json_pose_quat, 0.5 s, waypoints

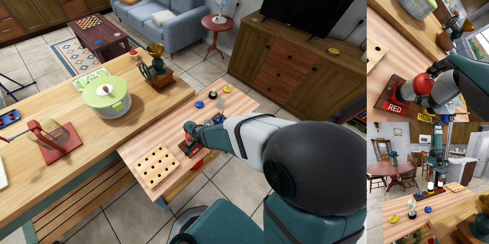R 244 473 133, 14 0 -99, 21 98 3, 47, tips 14 17 124, 24 80 125, 6 78 124. Base. Head 50 57. Camera -15 227 805, 35 42 -84, 77 -64 0
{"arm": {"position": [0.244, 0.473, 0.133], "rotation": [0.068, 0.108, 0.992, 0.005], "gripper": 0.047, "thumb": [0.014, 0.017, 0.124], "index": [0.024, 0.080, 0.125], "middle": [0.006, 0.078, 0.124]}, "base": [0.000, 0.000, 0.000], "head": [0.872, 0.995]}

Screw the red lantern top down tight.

{"arm": {"position": [0.246, 0.471, 0.132], "rotation": [-0.224, 0.470, 0.842, 0.140], "gripper": 0.033, "thumb": [0.016, 0.025, 0.123], "index": [0.023, 0.075, 0.125], "middle": [0.006, 0.073, 0.124]}}
